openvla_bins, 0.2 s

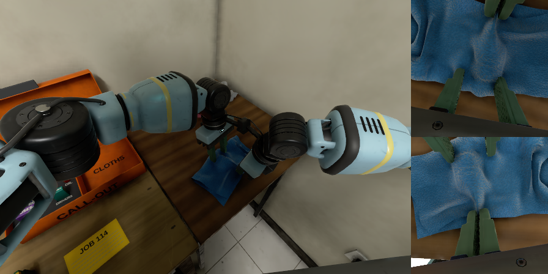R 106 94 540, -27 46 85, 63 -58 52, 3. L 41 52 583, 12 74 66, -69 54 -48, 40. Base. Head -6 49. Camera 1306, 0 -66 -75

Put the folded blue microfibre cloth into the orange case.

128 128 128 128 128 128 8 129 130 131 128 128 128 93 128 128 128 128 128
